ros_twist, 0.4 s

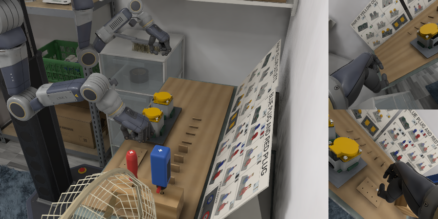R 471 -169 94, 0 1 -100, 97 24 0, 8, tips 18 30 107, 18 64 108, 6 43 74, -9 40 66, -21 39 59. L 369 330 174, 0 0 -100, -100 0 0, 6, tips 18 -32 107, 18 -62 108, 6 -44 74, -10 -40 66, -22 -39 59. Base. Camera 817 -887 743, -28 78 -55, 95 33 -1

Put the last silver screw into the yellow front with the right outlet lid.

right_twist: {linear: {x: -0.005, y: -0.054, z: -0.107}, angular: {x: 0.01, y: 0.01, z: -0.12}}
right_gripper: {position: 0.008}
right_thumb: {thumb_x: 0.000, thumb_y: 0.000, thumb_z: 0.000}
right_index: {index_x: 0.000, index_y: 0.000, index_z: 0.000}
right_middle: {middle_x: 0.000, middle_y: 0.000, middle_z: 0.000}
right_ring: {ring_x: 0.000, ring_y: 0.000, ring_z: 0.000}
right_little: {little_x: 0.000, little_y: 0.000, little_z: 0.000}
left_twist: {linear: {x: 0.000, y: 0.000, z: 0.000}, angular: {x: 0.00, y: 0.00, z: 0.00}}
left_gripper: {position: 0.006}
left_thumb: {thumb_x: 0.000, thumb_y: 0.000, thumb_z: 0.000}
left_index: {index_x: 0.000, index_y: 0.000, index_z: 0.000}
left_middle: {middle_x: 0.000, middle_y: 0.000, middle_z: 0.000}
left_ring: {ring_x: 0.000, ring_y: 0.000, ring_z: 0.000}
left_little: {little_x: 0.000, little_y: 0.000, little_z: 0.000}
cmd_vel: {linear: {x: 0.000, y: 0.000}, angular: {z: 0.000}}
